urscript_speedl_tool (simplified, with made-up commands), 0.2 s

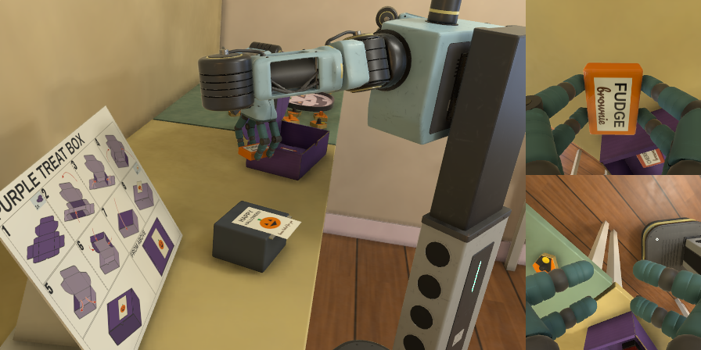R 396 382 1654, 0 100 0, 60 0 -80, 29, tips 19 -23 109, 19 23 109, -19 23 109, -19 -23 109. L 20 446 1180, -1 100 0, -65 -1 76, 44, tips 19 30 130, 19 -31 131, -19 -31 131, -19 30 131. Base. Camera 1406, 3 40 92, 100 -8 0

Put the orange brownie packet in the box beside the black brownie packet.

right: speedl(in_tool([0.001, -0.003, 0.002, 0.00, 0.00, 0.00]), a=5)
right: rq_move(189)
right: set_thumb([0.000, 0.000, 0.000])
right: set_index([0.000, 0.000, 0.000])
right: set_middle([0.000, 0.000, 0.000])
right: set_ring([0.000, 0.000, 0.000])
left: speedl(in_tool([-0.267, 0.099, -0.011, 0.01, 0.00, -0.46]), a=5)
left: rq_move(187)
left: set_thumb([0.000, 0.000, 0.000])
left: set_index([0.000, 0.000, 0.000])
left: set_middle([0.000, 0.000, 0.000])
left: set_ring([0.000, 0.000, 0.000])
set_base([0.000, 0.000, 0.00])
